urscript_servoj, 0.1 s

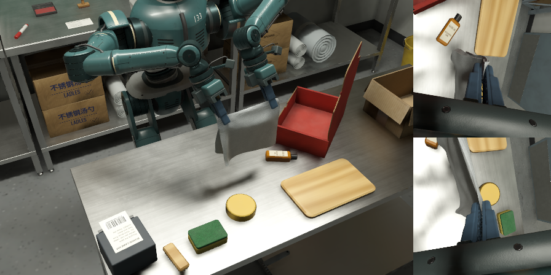R joints 108 33 -90 95 -91 71 -28, 552 -66 247, 45 28 -85, 89 -1 46, 3. L joints 131 16 -121 91 -81 75 156, 546 98 244, 46 21 -86, 89 -7 45, 4. Torso joints 380. Base. Camera 1371 -536 994, -68 34 -65, 45 89 0
servoj([1.8782, 0.5716, -1.5743, 1.6600, -1.5921, 1.2382, -0.4955]) # right
rq_move(247) # right
servoj([2.2823, 0.2789, -2.1099, 1.5909, -1.4177, 1.3029, 2.7231]) # left
rq_move(246) # left
set_torso([0.380])
set_base([0.000, 0.000, 0.0000])

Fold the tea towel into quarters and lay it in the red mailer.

servoj([1.8796, 0.5721, -1.5747, 1.6616, -1.5932, 1.2404, -0.4933]) # right
rq_move(243) # right
servoj([2.2826, 0.2794, -2.1103, 1.5911, -1.4181, 1.3042, 2.7229]) # left
rq_move(242) # left
set_base([0.000, 0.000, 0.1120])
